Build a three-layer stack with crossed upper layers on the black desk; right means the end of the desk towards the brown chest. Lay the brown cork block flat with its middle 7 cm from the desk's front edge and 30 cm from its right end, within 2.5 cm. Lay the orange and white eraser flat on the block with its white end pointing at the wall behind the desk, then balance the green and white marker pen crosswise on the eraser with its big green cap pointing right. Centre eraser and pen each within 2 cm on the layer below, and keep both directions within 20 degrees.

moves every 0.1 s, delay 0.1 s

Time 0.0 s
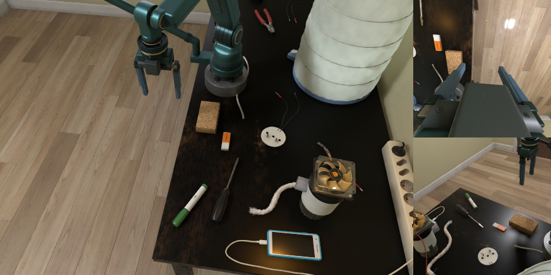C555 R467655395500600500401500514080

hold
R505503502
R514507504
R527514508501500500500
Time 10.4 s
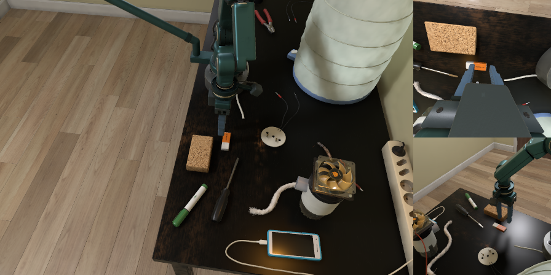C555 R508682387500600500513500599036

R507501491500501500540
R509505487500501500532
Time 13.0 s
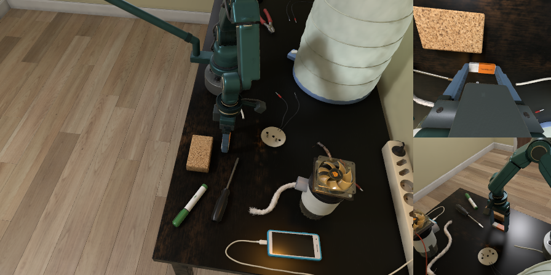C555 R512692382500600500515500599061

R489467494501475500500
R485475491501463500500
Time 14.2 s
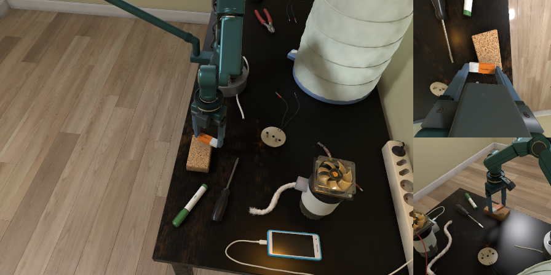C555 R498680373500600500408500539061

R485508491500484500500
hold
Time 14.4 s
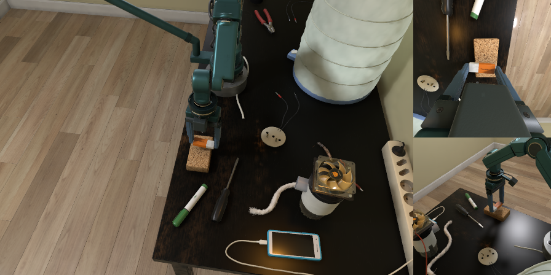C555 R494681371500600500402500521061

hold
hold
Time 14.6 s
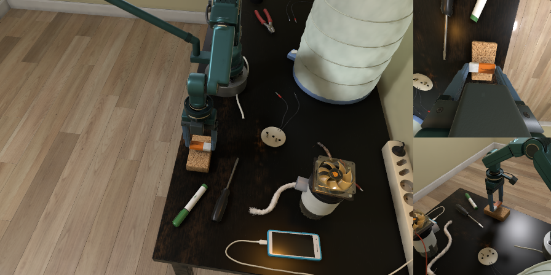C555 R493682370500600501401500515061

hold
hold
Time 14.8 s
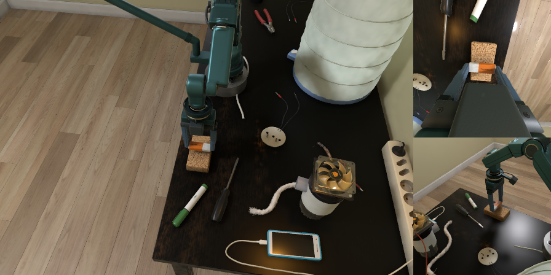C555 R492682370500600500401500514061

R500504500
R500508500
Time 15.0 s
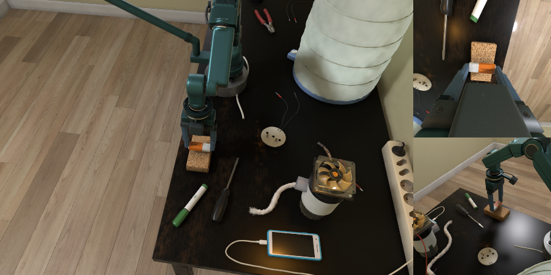C555 R492682370500600500401500514061

R500511500
R500510500
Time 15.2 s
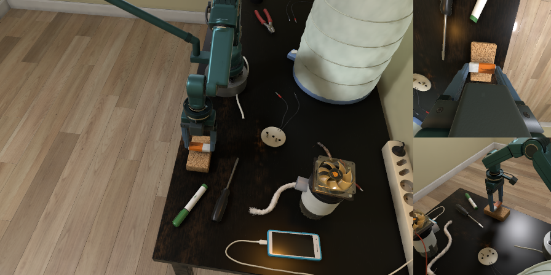C555 R492683370500600500401500514061

R500508501
R500506500
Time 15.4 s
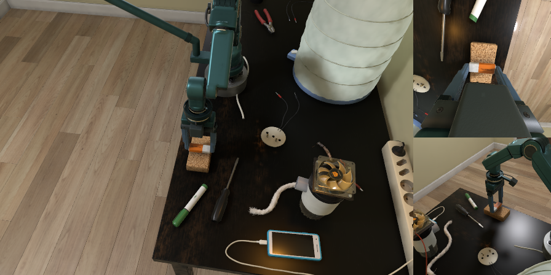C555 R492685370500600500401500514061

hold
R500502500500499500519
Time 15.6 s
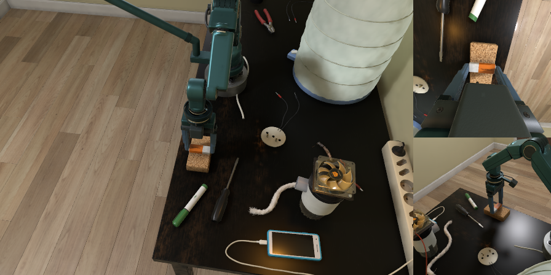C555 R492686370500600500401500514061

hold
hold
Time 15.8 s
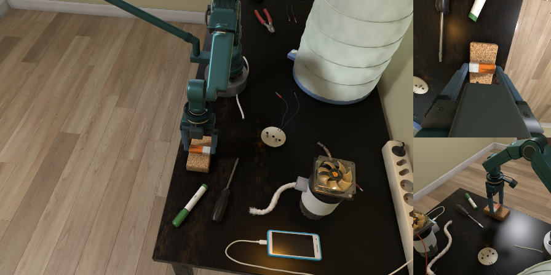C555 R492686370500600500401500514079

hold
hold
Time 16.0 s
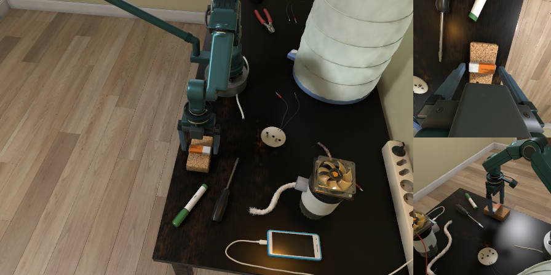C555 R492686370500600500401500514080

hold
R500490500
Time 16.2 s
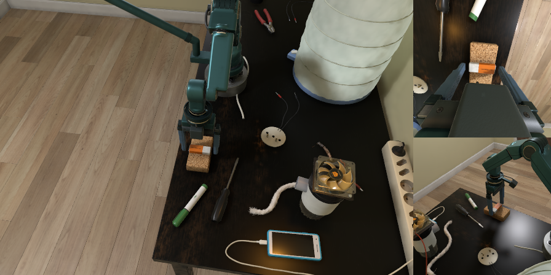C555 R492686370500600500401500514080

R500481498499501501500
R498472486498503502500
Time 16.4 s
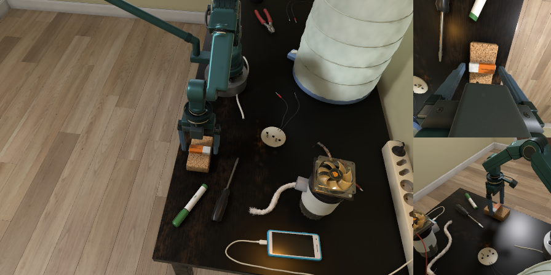C555 R492686370500600500401500514080

R496470472495507503500
R493477455491514505500
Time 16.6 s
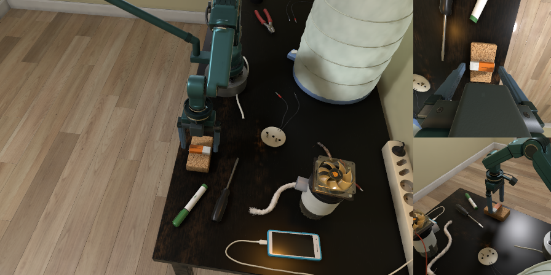C555 R492682369500600500401500514080

R491486443485521507460
R489494434481525509460
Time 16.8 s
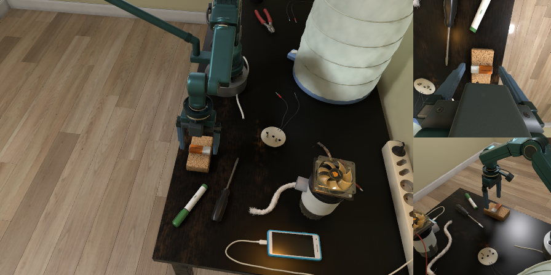C555 R491678364498600496402498519080

R489498430479527509476
R489502431479525507500
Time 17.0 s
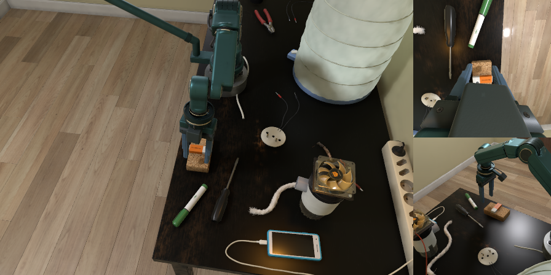C555 R490677354492599489405496532040

R490505436481521505500
R492511449486515503500
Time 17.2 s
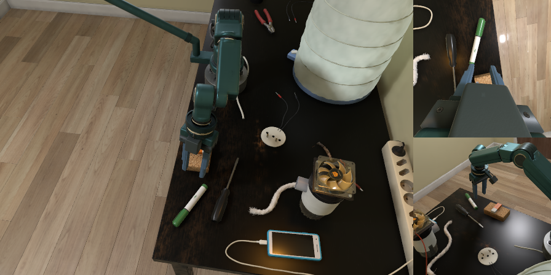C555 R488677344486597480411496545037

R495515464
R497514479
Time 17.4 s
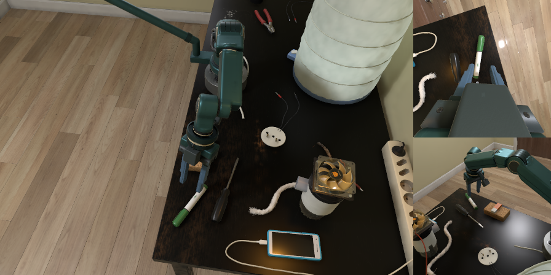C555 R487678335482595473416499553037

hold
hold
